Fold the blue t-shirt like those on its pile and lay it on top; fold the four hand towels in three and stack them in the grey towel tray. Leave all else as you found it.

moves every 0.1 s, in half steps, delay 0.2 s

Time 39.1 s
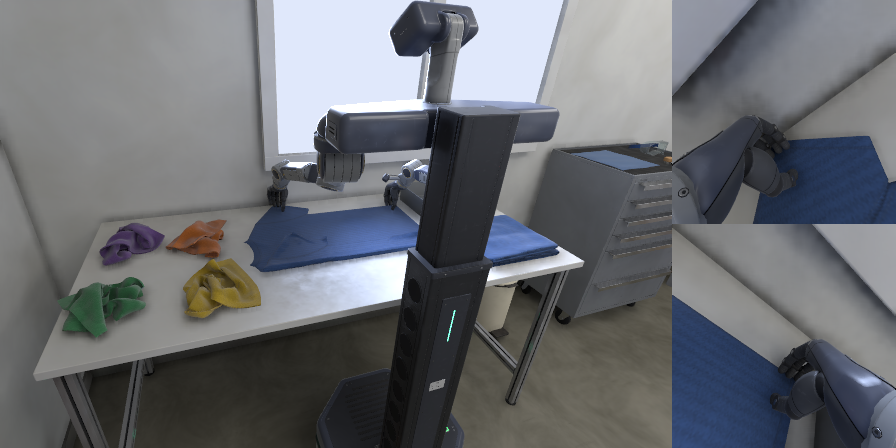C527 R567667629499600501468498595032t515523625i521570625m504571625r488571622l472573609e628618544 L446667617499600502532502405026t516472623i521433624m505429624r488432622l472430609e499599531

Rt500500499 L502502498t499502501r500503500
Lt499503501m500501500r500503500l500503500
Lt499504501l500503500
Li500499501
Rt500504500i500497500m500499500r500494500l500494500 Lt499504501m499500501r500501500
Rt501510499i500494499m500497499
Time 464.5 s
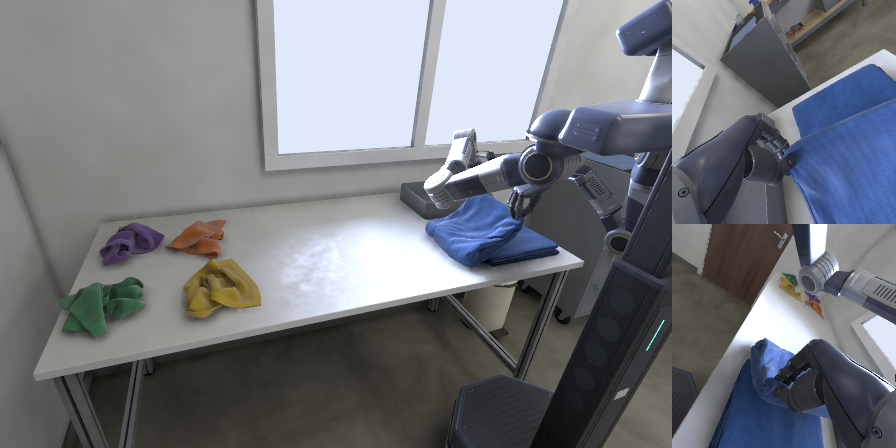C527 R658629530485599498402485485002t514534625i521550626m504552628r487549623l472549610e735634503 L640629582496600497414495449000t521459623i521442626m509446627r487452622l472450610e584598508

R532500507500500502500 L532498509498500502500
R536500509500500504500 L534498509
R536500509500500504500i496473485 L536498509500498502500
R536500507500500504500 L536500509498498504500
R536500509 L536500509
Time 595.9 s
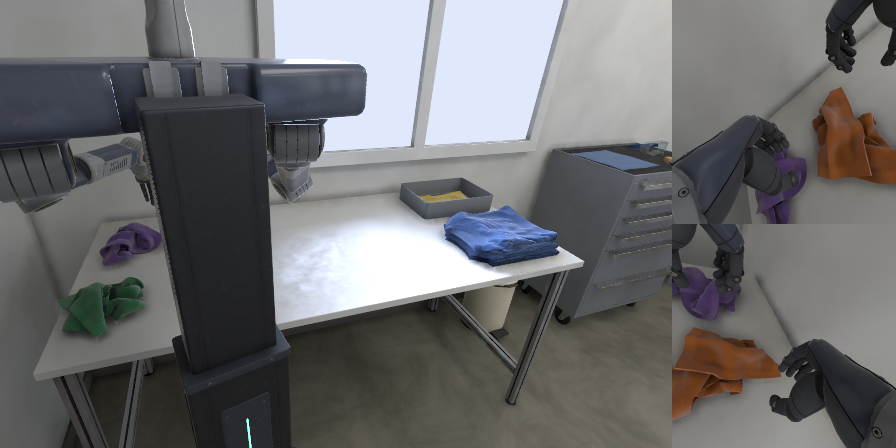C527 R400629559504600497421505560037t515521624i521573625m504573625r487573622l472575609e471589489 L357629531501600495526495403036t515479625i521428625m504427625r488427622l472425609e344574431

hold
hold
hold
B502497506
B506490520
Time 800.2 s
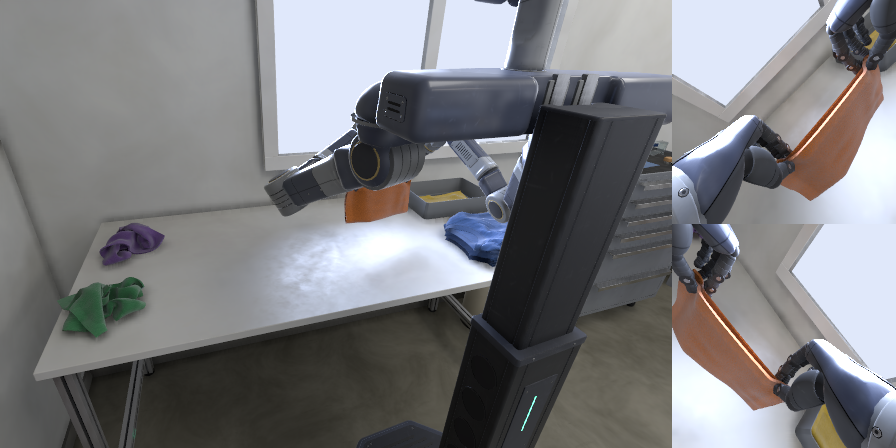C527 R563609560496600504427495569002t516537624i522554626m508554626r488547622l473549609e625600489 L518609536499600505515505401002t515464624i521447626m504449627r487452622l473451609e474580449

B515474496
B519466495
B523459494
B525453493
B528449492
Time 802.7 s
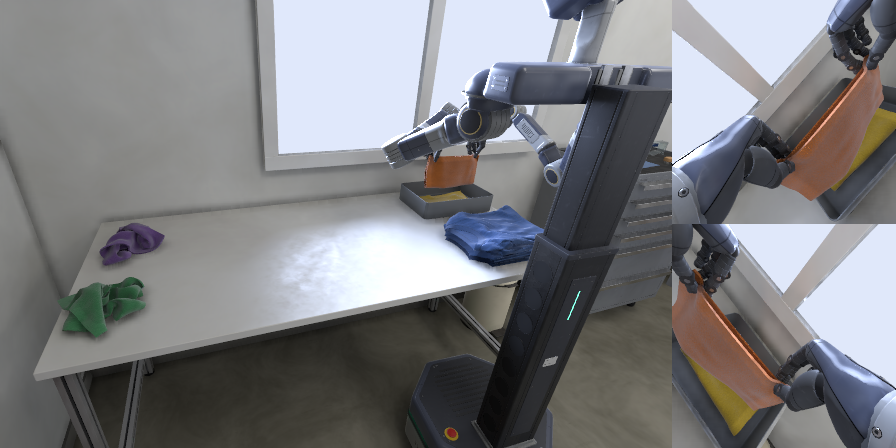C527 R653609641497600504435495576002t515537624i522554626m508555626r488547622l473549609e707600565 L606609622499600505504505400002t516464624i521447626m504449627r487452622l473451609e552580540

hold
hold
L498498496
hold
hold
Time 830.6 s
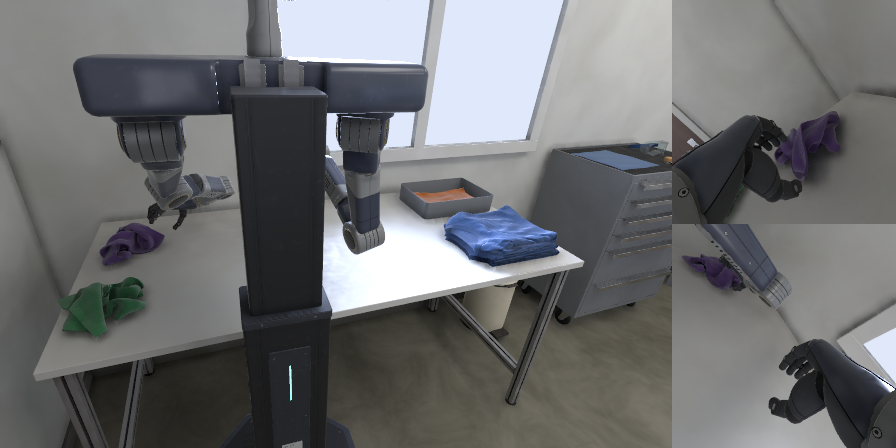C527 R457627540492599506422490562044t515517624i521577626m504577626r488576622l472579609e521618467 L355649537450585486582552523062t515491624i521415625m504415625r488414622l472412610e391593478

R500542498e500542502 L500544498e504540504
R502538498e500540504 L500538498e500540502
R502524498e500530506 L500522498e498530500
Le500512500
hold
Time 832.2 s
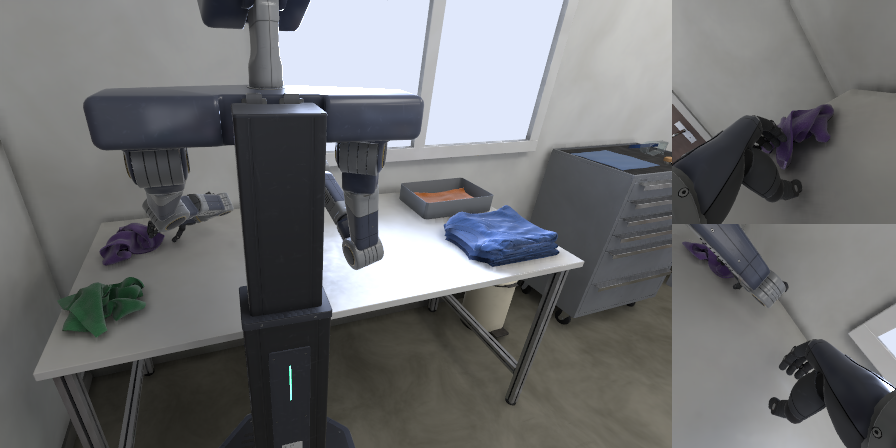C527 R457639540492599506422490562044t515517624i521577625m504577626r488576622l472579609e521629467 L351661536445583498578553533062t515491624i521415625m504415625r488414622l472412610e387608473

L484502492520498508500
L488500492518498508500
L490500494514498506500
L494500494510498504500
L498500496506498504500
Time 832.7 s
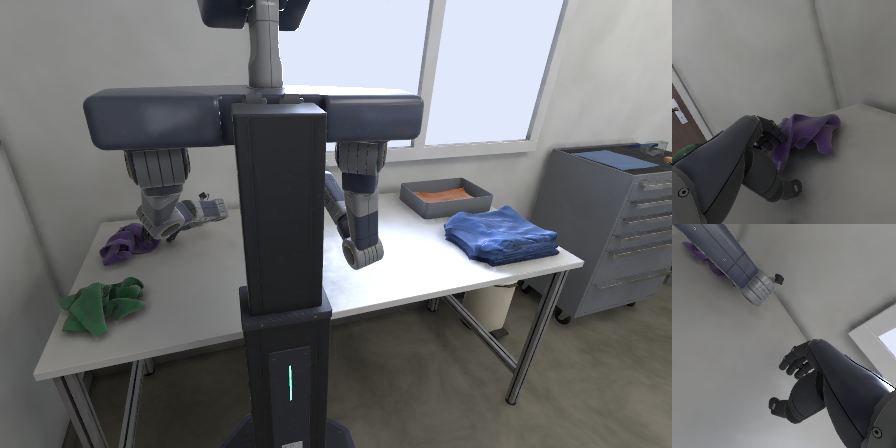C527 R457639540492599506422490562044t515517624i521577626m504577626r488576622l472579609e521629467 L347662535439578511574551544062t515491624i521415625m504415625r488414622l472412610e385610469

hold
L500498498
hold
Lt500495500i500505500m500504500r500504500l500503500
Lt500494500i500506500m500505500r500505500
L500498498i500506500m500505500r500505500l500503499
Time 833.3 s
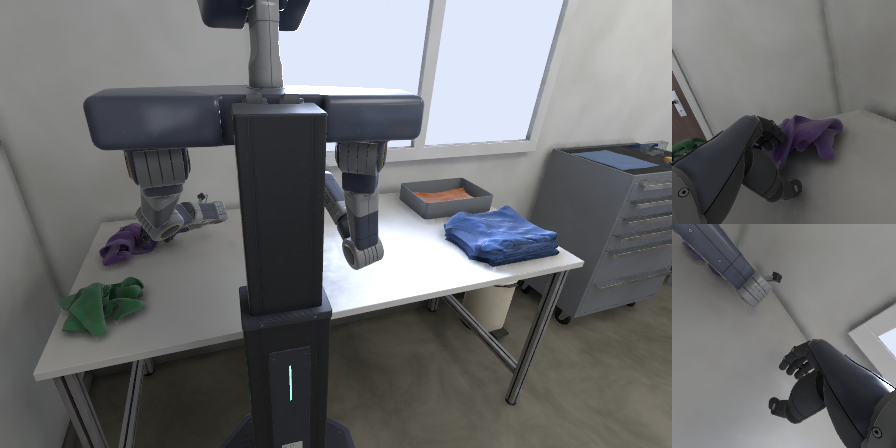C527 R457639540492599506423490562044t515517624i521577625m504577626r488576622l472579609e521629467 L346662534437577513572551547062t515491624i521415625m504415625r488414622l472413610e386610469

Lt500496500i500505500m500505500r500505500l500503499
Lt500496500i500505500m500505500r500505500l500504500
Lt500496500i500505500m500505500r500505500l500506500
Lt500496500i500504500m500505500r500505500l500506500
Lt500496500i500504500m500505500r500505500l500505500
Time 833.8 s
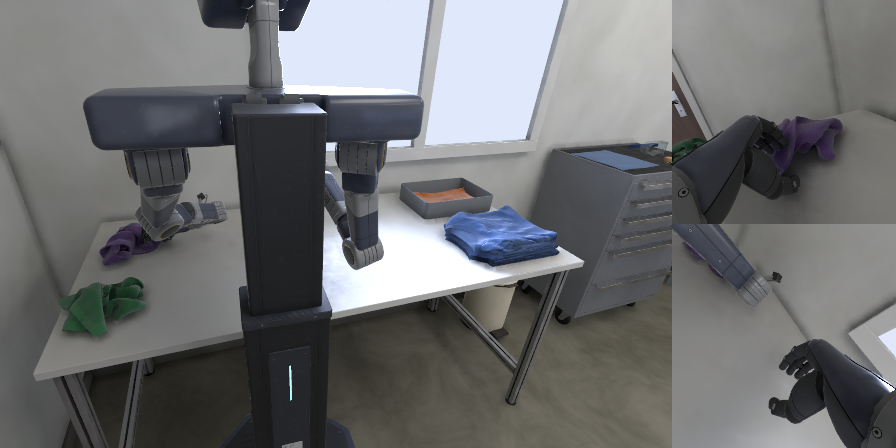C527 R457639540492599506423490562044t515517624i521577625m504577626r488576622l472579609e521629467 L346662534437577513572551547045t515483624i521424625m504423625r488423622l472419609e386610469

Lt500496500i500504500m500505500r500506500l500505500
Lt500496500i500504500m500505500r500506500l500505500
Lt500496500i500504500m500505500r500506500l500505500
Lt500496500i500504500m500505500r500506500l500505500
Lt500496500i500504500m500505500r500506500l500505500
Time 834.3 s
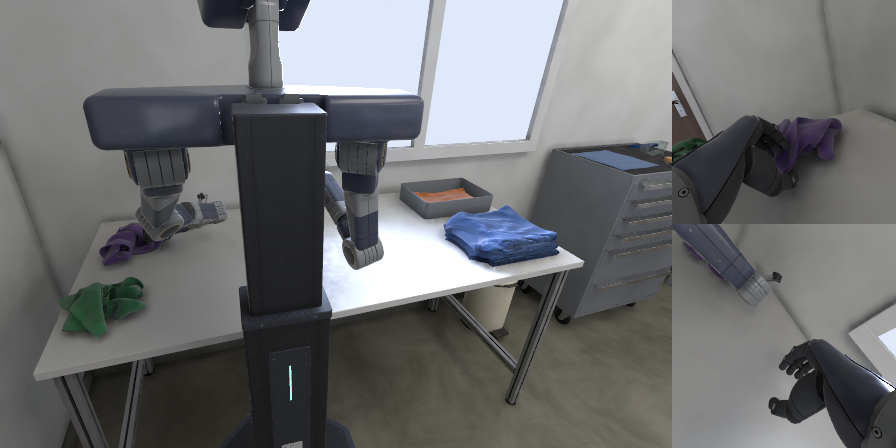C527 R457639540492599506423490562044t515517624i521577625m504577626r488576622l472579609e521629467 L346662534437577513572551547032t515478624i521431625m504431625r488432622l472428609e386610469

Lt500496500i500504500m500505500r500506500l500505500
Lt500495500i500504500m500505500r500506500l500505500
Lt500495500i500504500m500505500r500506500l501505500
Lt500495500i500504500m500505500r500506500l501505500
Lt500495500i500504500m500505500r500506500l500505500
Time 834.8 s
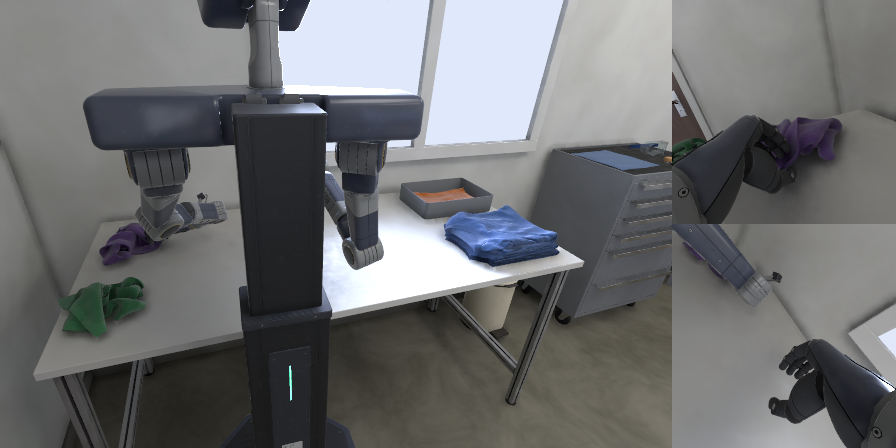C527 R457639540492599506423490562044t515517624i521577626m504577626r488576622l472579609e521629467 L346662534437577513572551547018t515471624i521437625m504439625r488442622l472437609e386610469

Lt500495500i500504500m500505500r500506500l500505500
Lt500495500i500504500m500505500r500506499l500505500
Lt500495500i500505500m500505500r500505499l500505500
Lt499495500i500505500m500505500l500505500
Lt500494500i500505500m500505500l500505500
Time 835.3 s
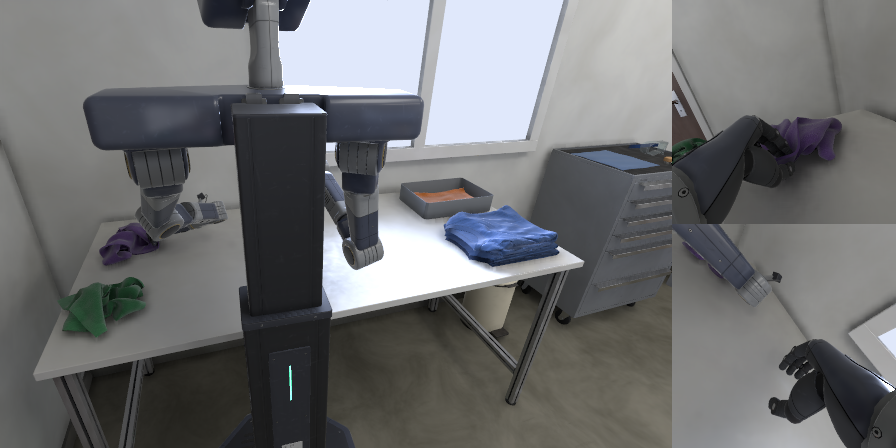C527 R457639540492599506423490562044t515517624i521577625m504577626r488576622l472579609e521629467 L346662534437577513572551547004t515464625i521443625m504447625r487451622l472445609e386610469

Lt500492499i500506499m500505499l500504500
Lt500496499i500507499
Li500507498m500504498
Lt502478492i499510496m500508496
Lt504462482i498517491m501512493
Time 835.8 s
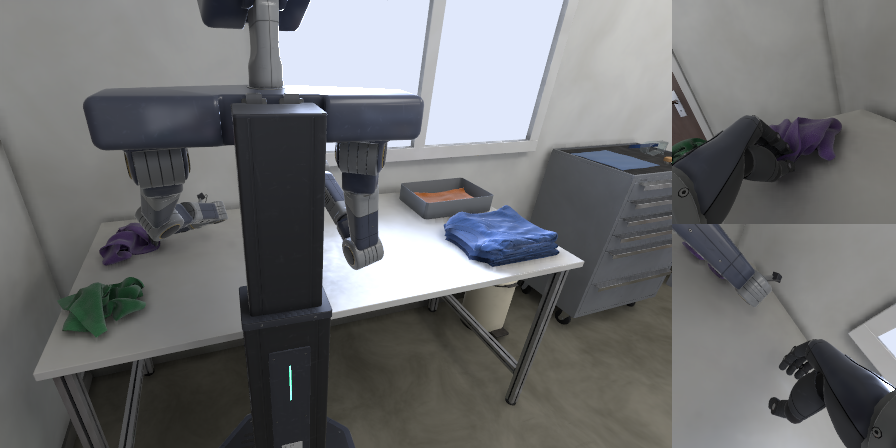C527 R457639540492599506423490562044t515517624i521577625m504577626r488576622l472579609e521629467 L346662534437577513572551547001t515464626i521447626m504449627r488453621l472451609e386610469

Lt507451471i497524487m502515491
Lt506453472
L500500498
hold
hold
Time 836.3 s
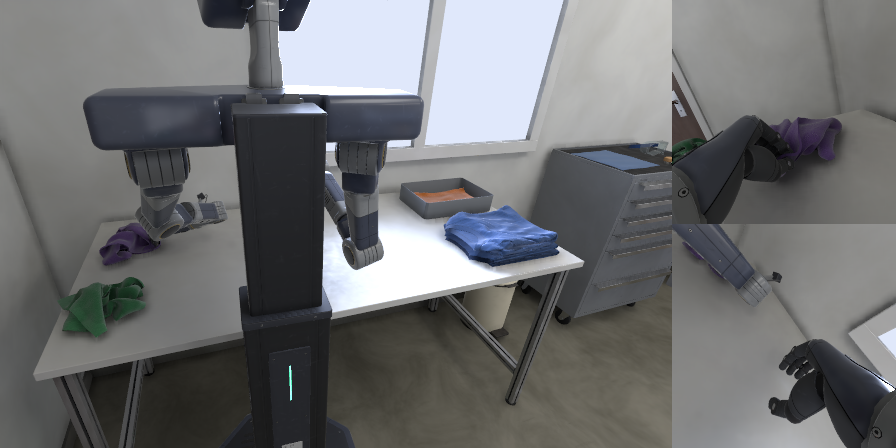C527 R457639540492599506422490562044t515517624i521577625m504577626r488576622l472579609e521629467 L346662534437577513572551547000t516460625i522446626m503450626r488453621l472451609e386610469

L498498496m502515492
hold
hold
hold
hold
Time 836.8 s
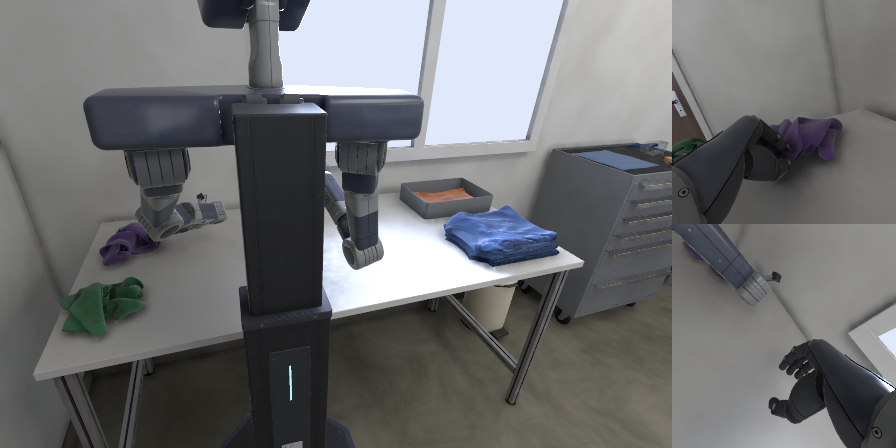C527 R457639540492599506422490562044t515517624i521577625m504577626r488576622l472579609e521629467 L346662534437577513572551547000t517459625i522446626m505450627r488453621l472451609e385611468

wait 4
R500494498 L502494498e498490504
R500480498e502480504 L502480498e498476504
R502464498e502464504 L500464498e500464502
R502456498e500458504 L500454498e500458500
R502454498e500458506 L500454496e498458500
R500460498e500460502 L500460498e500458502
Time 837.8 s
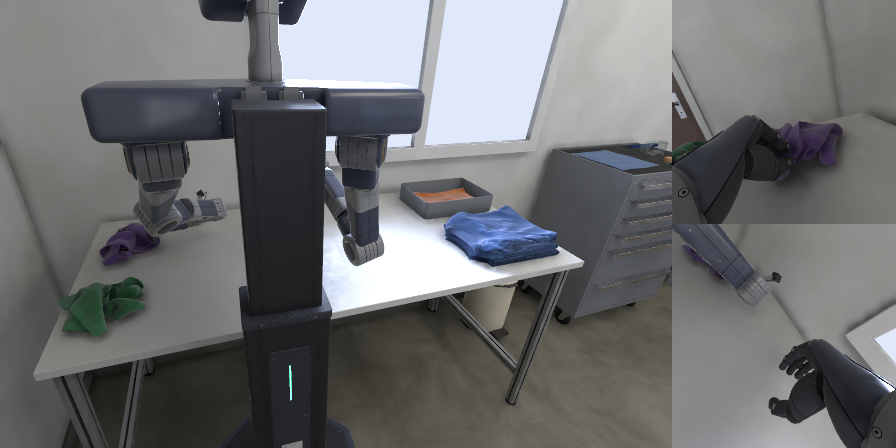C527 R457633540492599506422490562044t515517624i521577625m504577626r488576622l472579609e521623468 L346657534437577513572551546000t517459625i522446626m505450627r488453621l472451609e385604469

R500474498e500466498 L500474498e506466504
Le506482504
L502498498
hold
hold
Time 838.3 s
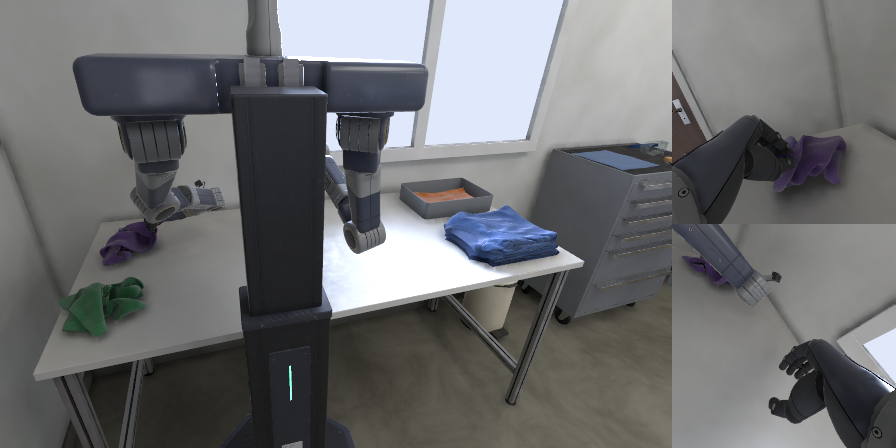C527 R457627540492600506422490562044t515517624i521577626m504577626r488576622l472579609e521616467 L346650534437577513572551547000t517459625i522446626m505450627r488453621l472451609e385597469

hold
hold
R504498498 L504490498498504496500
R508498500 L508480498496510492500
R512498500500502500500 L512472498492516490500
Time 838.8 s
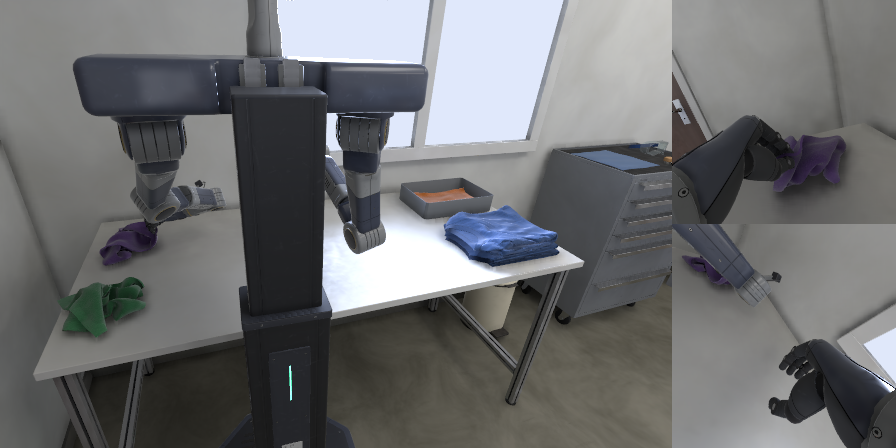C527 R457626540492599506422490562044t515517624i521577625m504577626r488576622l472579609e521616467 L346649534438577514573551545000t517459625i522446626m505450627r488453621l472451609e384598468

R514498500 L516466500490520488500
R514498500500502500500 L520460500490522486500
R516498502500504500500 L522456500488524486500
R516500502 L522456502488524486500
R516500502500502500500 L524456504488524484500
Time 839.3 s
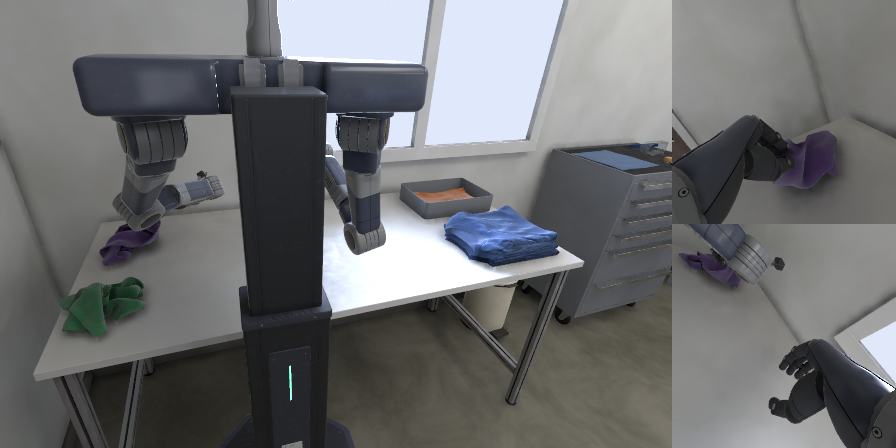C527 R460626540492599506424490564044t515517624i521577626m504577626r488576622l472579609e521617466 L351640535451586516586544526000t517459625i522446626m505450627r488453621l472451609e376599460

R516498502500504500500 L524456504488524484500
R516498502 L526458504488524486500e478486496
R514498502502504500500 L528458504488526490500
R514498502 L530458506490528494500
R516500502500504500500 L532458505492530496500
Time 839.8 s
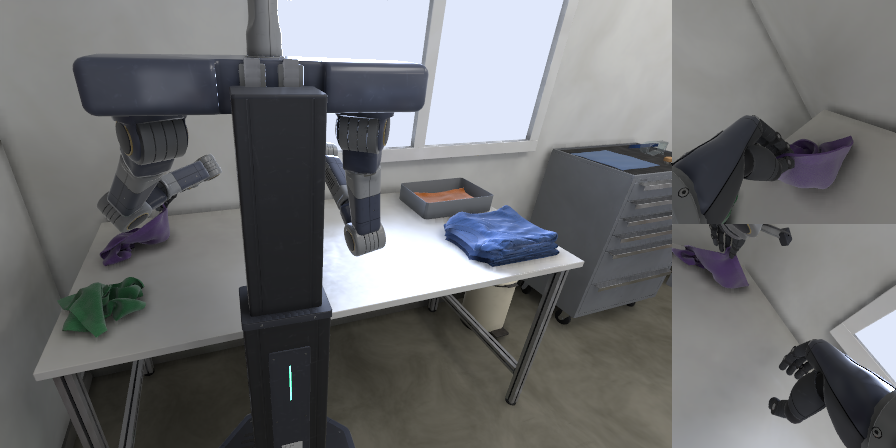C527 R464626542492599507426490566044t515517624i521577625m504577626r488576622l472579609e521617464 L359629536467593515594534500000t517459625i522446626m505450627r488453621l472451609e371597456

R516500502 L536458505494530496500
R516498502500504500500 L536456505494530496500
R516498502500504500500 L538456507492530498500
R514500502500504500500 L538458507492530498500e484480510
R514500502500504500500 L538458507492530498500e484478512
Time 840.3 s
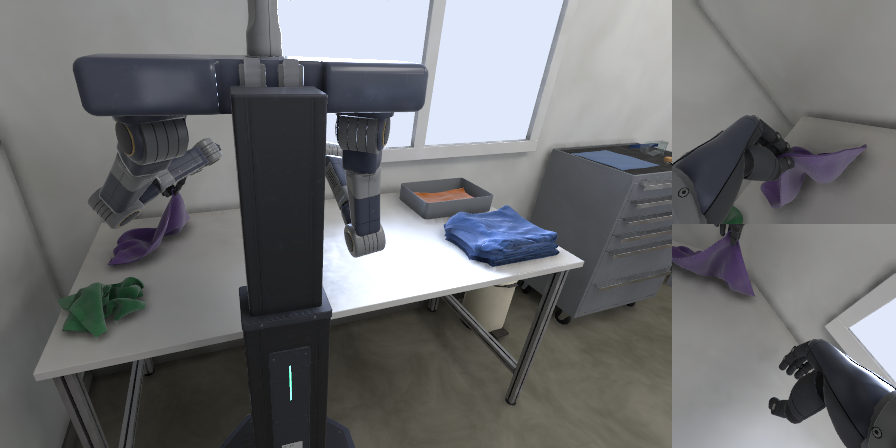C527 R468626543493599507428490569044t515517624i521577625m504577626r488576622l472579609e521617463 L368617539474595517591530470000t517459625i522446626m505450627r488453621l472451609e367594456

R514498502500504498500 L540458507492530496500e486478512
R514498502500504498500 L540458509492530496500
R514498502500504500500 L540460509492532498500
R512500502 L540462511494532496500
R510500500500504500500 L540462511494530496500
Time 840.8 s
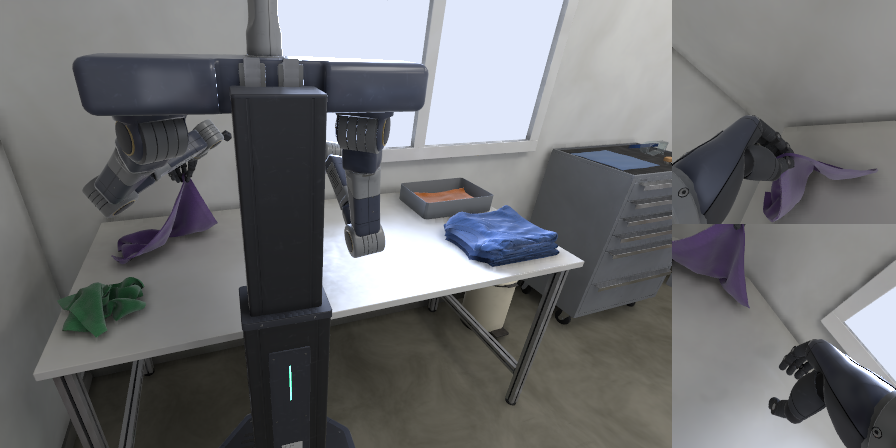C527 R472626544493600507431490572044t515517624i521577625m504577626r488576622l472579609e521617462 L379607542482597516579524443000t516459625i522446626m505450627r488453621l472451609e364588460

R510498500 L540464511494530496500m500516491
R510498500502504500500 L540466513496530498500
R508498500502506500500 L538468513498530500500e492478516
R508500498500508500500 L538470513500532500500
R508500498500506500500 L538470513500532500500
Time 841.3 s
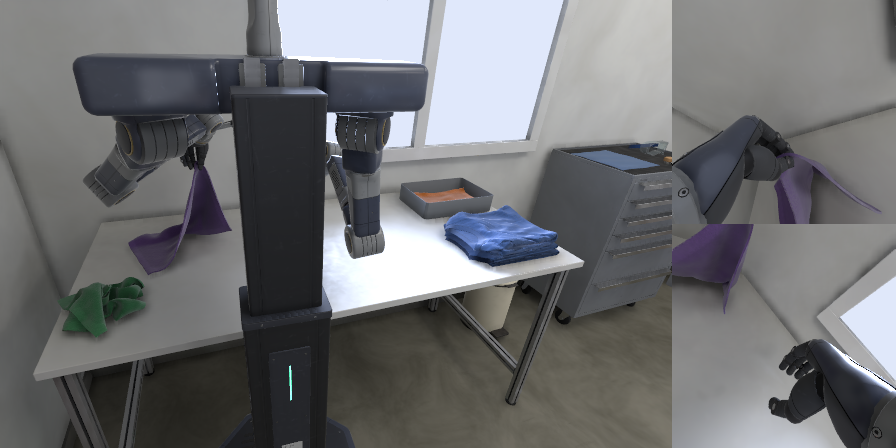C527 R474626544494599508434490574044t515517624i521577625m504577626r488576622l472579609e520617461 L390597546488598515559519422000t516458625i522446626m505450627r488453621l472451609e362583464

R508498498500506500500 L540470513500532500500
R508498498500506500500 L540470513502532500500
R508498498500506500500 L540472513502532498500
R506500498500506500500 L540474513500530500500
R506500498500508500500 L540474515500530500500e498476516
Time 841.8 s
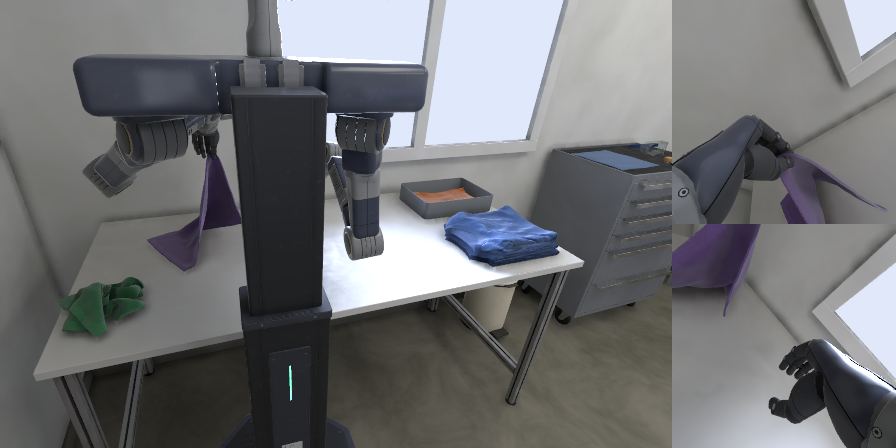C527 R476626544494600508438490578044t515517624i521577626m504577626r488576622l472579609e520618459 L401590550494598519533520408000t516458625i522446626m505450627r488453621l472451609e362579467

R506498496500506500500 L540474515500532500500
R506498496500506500500 L540476515500532500500
R504500496500506500500 L542476515500532498500
R504500496500506500500 L540478515500530498500
R504498496500506500500 L534482513502526500500
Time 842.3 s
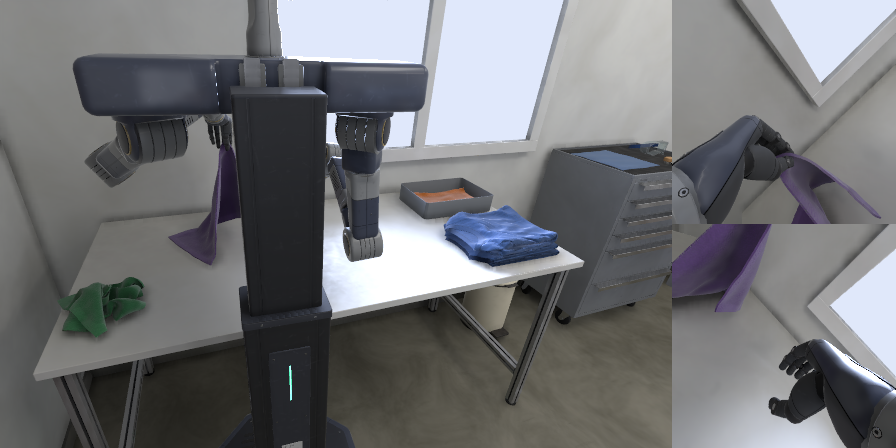C527 R478626544495600508444490582044t515517624i521577625m504577626r488576622l472579609e519618457 L413583555499598519504519402000t516457624i522446626m505450627r488453621l472451609e363574472

L528486512502520500500
R500500498500502500500 L520490508500516500500
R500500498 L512494502
hold
hold
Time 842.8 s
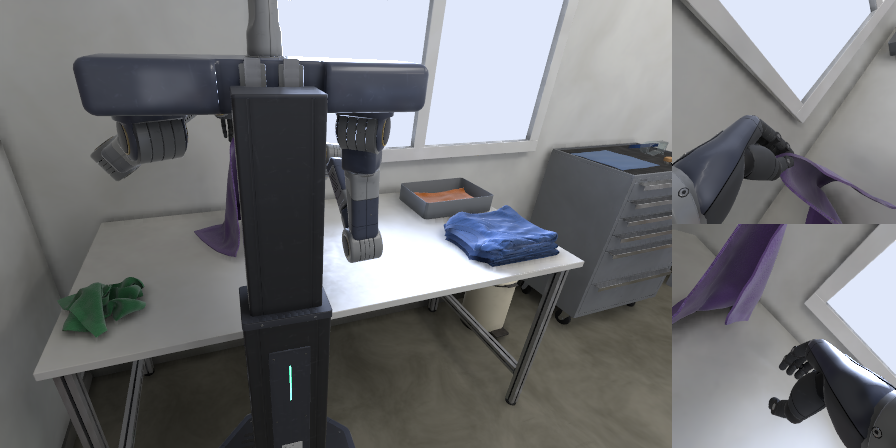C527 R478626544495600508446490584044t515517624i521577625m504577626r488576622l472579609e519618457 L420580559503598519487519403000t516457624i522446626m505450627r488453621l472451609e364571475

hold
hold
L500498498
hold
L500500498
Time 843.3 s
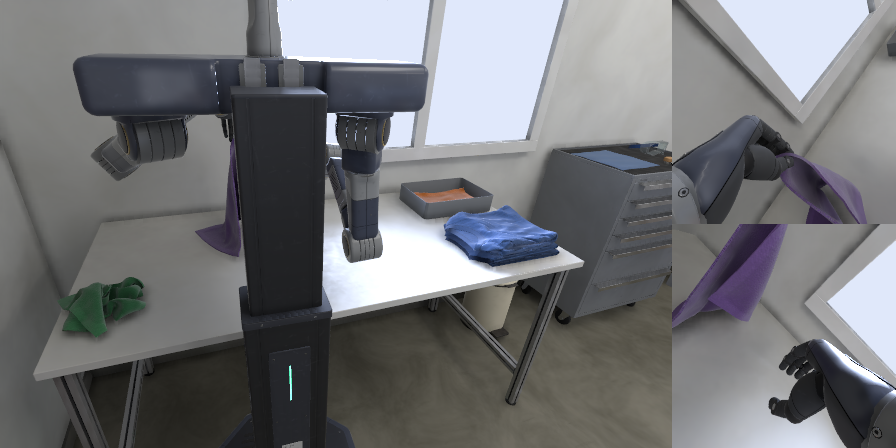C527 R478626544495600508446490584044t515517624i521577625m504577626r488576622l472579609e519618457 L419580559503598519487519403000t516457624i522446626m505450627r488453621l472451609e364571475

hold
hold
hold
hold
hold
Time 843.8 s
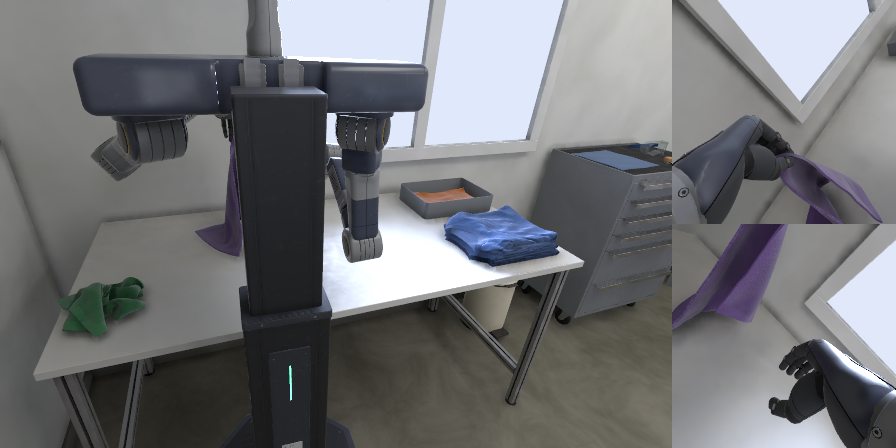C527 R478626544495600508446490584044t515517624i521577625m504577626r488576622l472579609e519618457 L419580559503598519487519403000t516457624i522446626m505450627r488453621l472451609e364572475

hold
hold
hold
hold
hold
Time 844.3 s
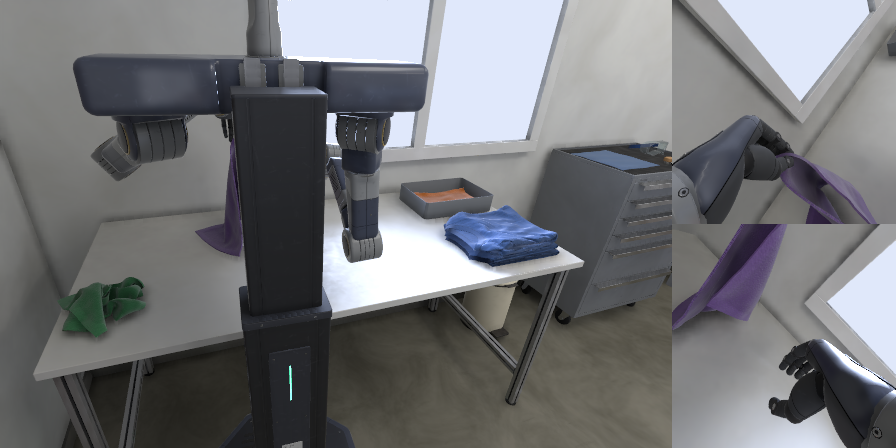C527 R478626544495600508446490584044t515517624i521577625m504577626r488576622l472579609e519618457 L419580559503598519487519403000t516457624i522446626m505450627r488453621l472451609e364572475

hold
hold
hold
hold
hold
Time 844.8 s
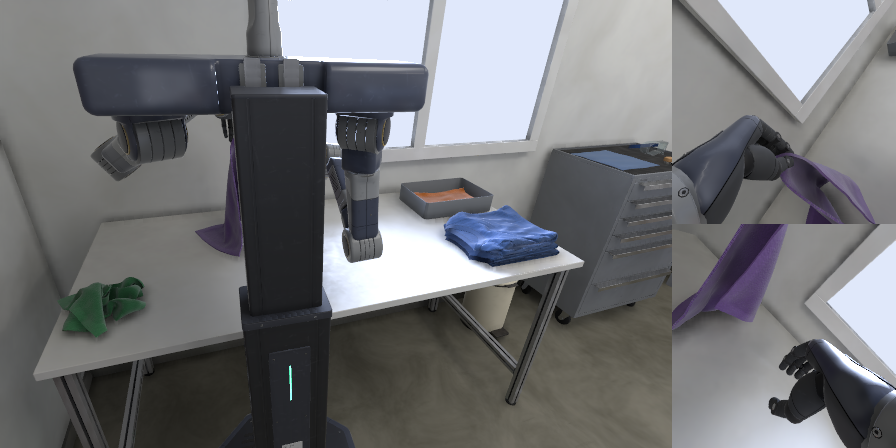C527 R478626544495600508446490584044t515517624i521577625m504577626r488576622l472579609e519618457 L419580559503598519487519403000t516457624i522446626m505450627r488453621l472451609e364572475

hold
hold
hold
hold
hold
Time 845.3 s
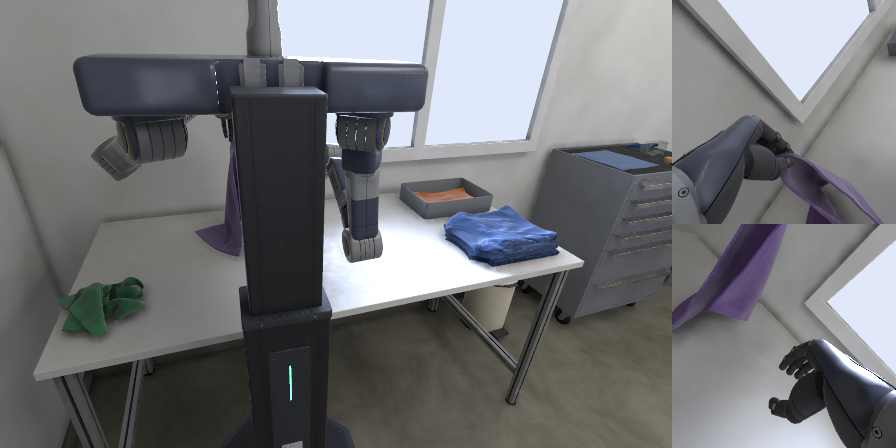C527 R478626544495600508446490584044t515517624i521577625m504577626r488576622l472579609e519618457 L419580559503598519487519403000t516457624i522446626m505450627r488453621l472451609e364572475

hold
hold
hold
hold
hold
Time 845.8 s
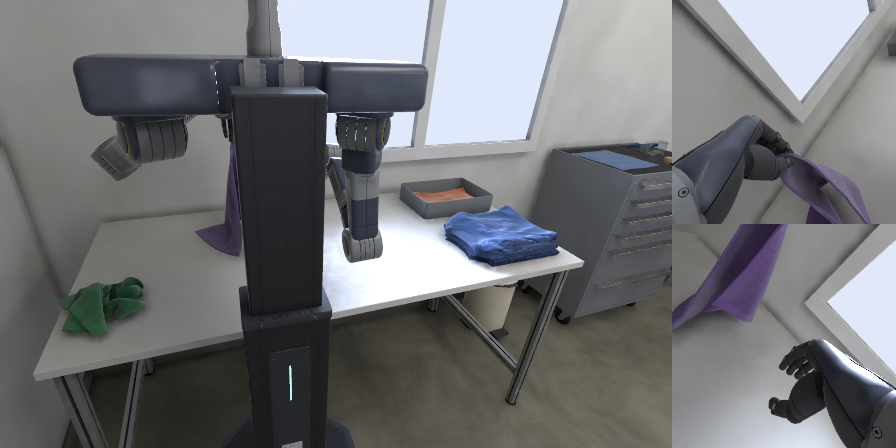C527 R478626544495600508446490584044t515517624i521577626m504577626r488576622l472579609e519618457 L419580559503598519487519403000t516457624i522446626m505450627r488453621l472451609e364572475

hold
hold
hold
hold
hold
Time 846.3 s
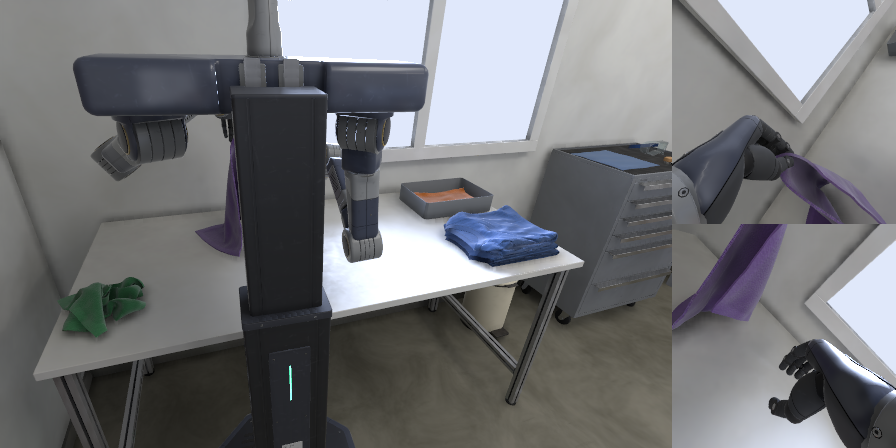C527 R478626544495600508446490584044t515517624i521577625m504577626r488576622l472579609e519618457 L419580559503598519487519403000t516457624i522446626m505450627r488453621l472451609e364572475

hold
hold
hold
hold
hold
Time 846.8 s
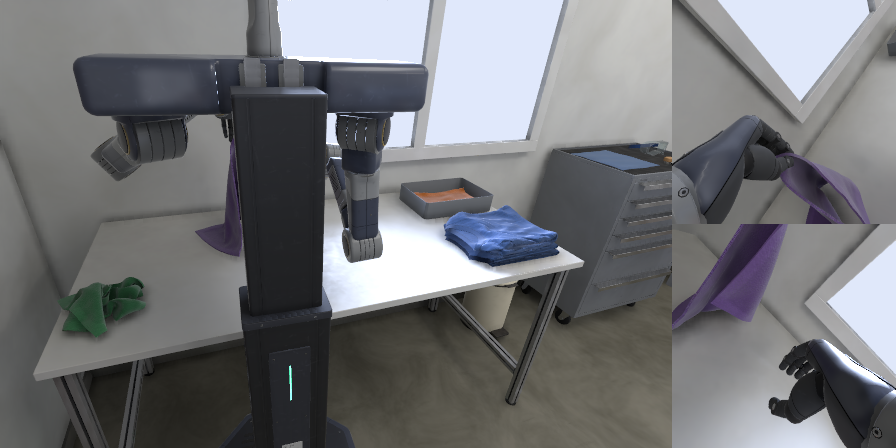C527 R478626544495600508446490584044t515517624i521577625m504577626r488576622l472579609e519618457 L419580559503598519487519403000t516457624i522446626m505450627r488453621l472451609e364572475

hold
hold
hold
hold
R504498496500504502500 L502494496500498500500
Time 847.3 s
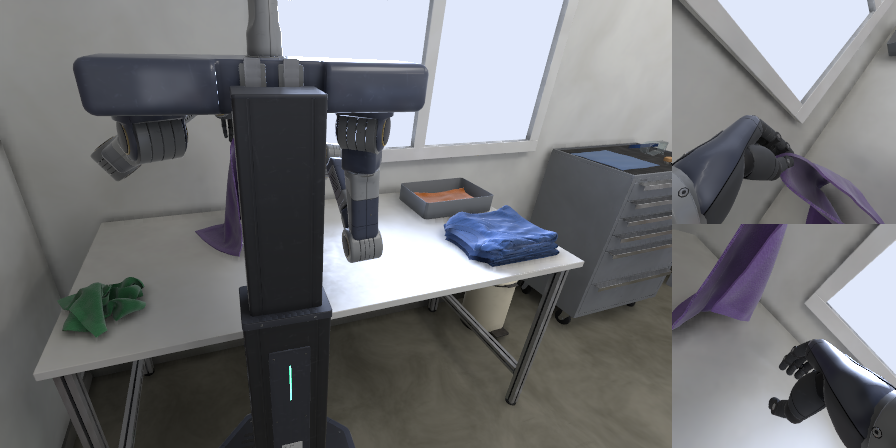C527 R478626544495600508446490584044t515517624i521577626m504577626r488576622l472579609e519618457 L419580559503598519487519403000t516457624i522446626m505450627r488453621l472451609e364572475

R510496494498506504500 L504490494500492500500
R514494492496508508500 L506486494500488500500
R516492492496510510500 L510484492498484500500e506482516
R518490492494512510500 L510482492498482500500
R518490492494512510500 L510482492498480500500
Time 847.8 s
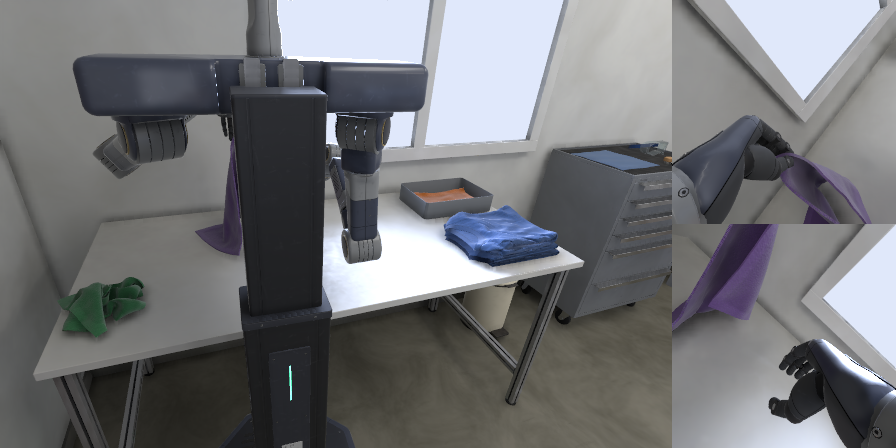C527 R480625542490599506452490587044t515517624i521577626m504577626r488576622l472579609e518618454 L420578558501598519496519402000t516457624i522446626m505450627r488453621l472451609e365569477

R518492492494512512500 L510484492498478500500
R518492492494512512500 L510482492500478500500
R518492490494512510500 L510482492500480500500
R518492490494512510500 L510484490498480500500
R518492492494512512500 L508484492498480500500
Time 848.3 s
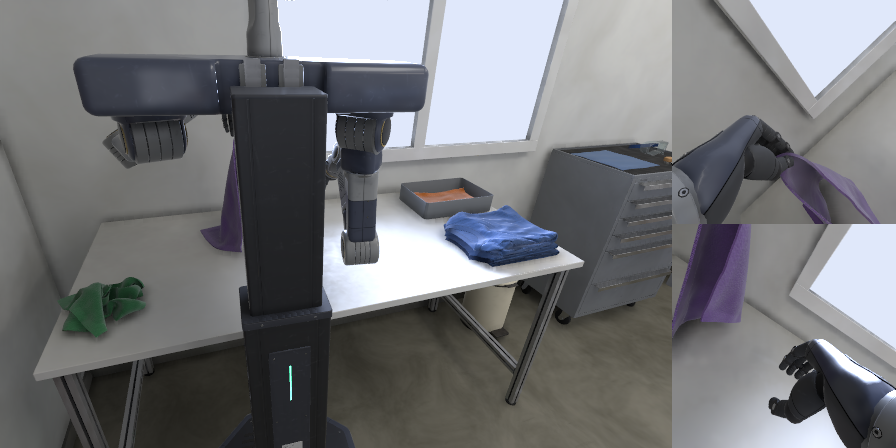C527 R485623540480598502463491593044t515517624i521577626m504577626r488576622l472579609e517618452 L423573556498598517515518403000t517457624i522446626m505450627r488453621l472451609e370565483

R514492494494512512500 L508486492498480500500
R514492494492514510500 L508486492498478500500
R514492492492514510500 L508486492498478500500
R514492494494512512500 L508488492498480500500e522478518
R512492494496512512500 L508490492498480500500
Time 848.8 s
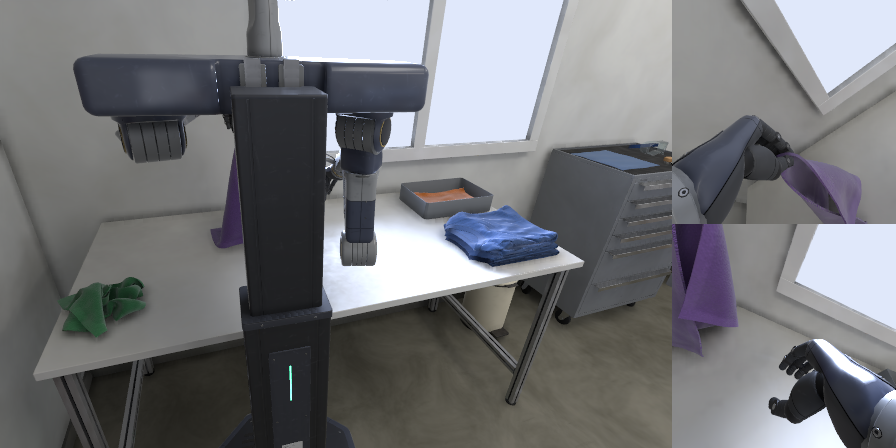C527 R489621539470595499476494597044t515517624i521577625m504577626r488576622l472579609e516618451 L425570554495599515535516407000t517456624i522446626m505450627r488453621l472451609e376561488

R510492494496512510500 L508490492498480500500
R510492494498512510500 L508490492500480500500
R512492494500512510500 L508490494500478500500
R510492492500512512500 L508490492498478500500
R510492494498512512500 L508490492500480500500t504459474e520482512
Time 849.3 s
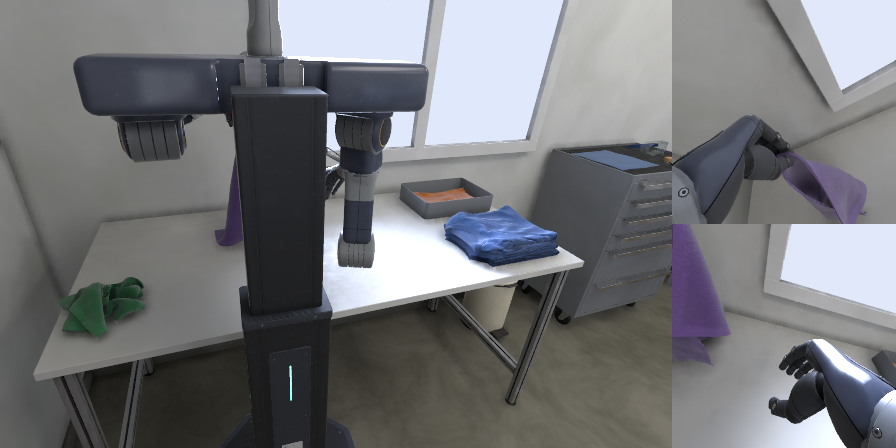C527 R491619538460592501488494599044t515517624i521577625m504577626r488576622l472579609e514618448 L427567553493599513552514416000t517456624i522446626m505450627r488453621l472451609e383556493

R510492494498512510500 L508490492500480500500e510462510
R508492494498512510500 L506492492498480500500e502438508
R508494494500512512500 L506492492500480500500e500428506
R508494492500512512500 L506492492500478500500e504430502
R508492492500512510500 L506490492498478500500e512436502
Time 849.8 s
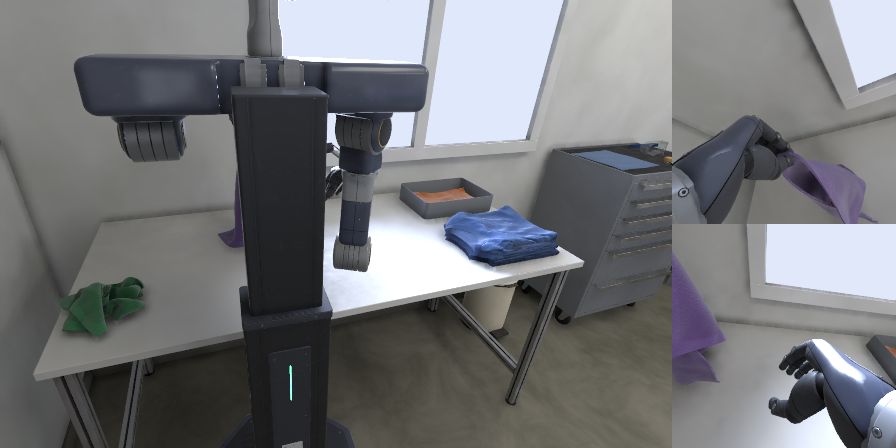C527 R494617537450587505501495600044t515517624i521577625m504577626r488576622l472579609e511618444 L429566551490599510568514428000t517456624i522446626m505450627r488453621l472451609e385544495

R508492494498512510500 L506492494498480498500e514442500
R508492496498512512500 L506492494500480498500e514450498
R506494496500510512500 L506492492500480500500e524452500
R506494494500512510500 L506492492500478500500e524454498
R506492494498512510500 L506494492500478498500e524460498
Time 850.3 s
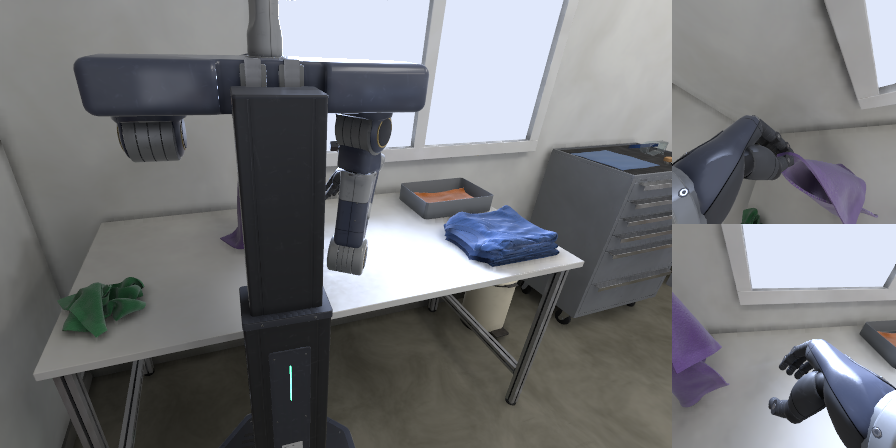C527 R495615536442581510512496599044t515517624i521577625m504577626r488576622l472579609e508617441 L431564550489599508581513442000t518456624i522446626m505450627r488453621l472451609e390528495

R506492494498512512500 L506494492500480498500e524460496
R504494496500510512500 L506496494498482500500e526466496
R502494496500510510500 L504496494498482500500e528472498
R502494496500508506500 L504496496500486500500e520480498
R502496496500506504500 L502498496500490500500m501515491
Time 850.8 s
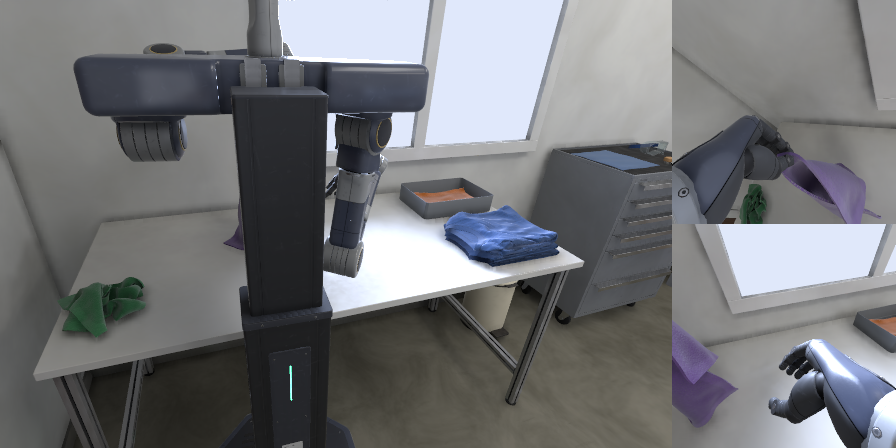C527 R497613536435575516523499597044t515517624i521577625m504577626r488576622l472579609e505616438 L432563549489599505590512459000t518456624i522446626m505450627r488453621l472451609e397518494

R500498498 Le506494498
L498500496500498500500
R498498498500500500500
Li496528486
hold
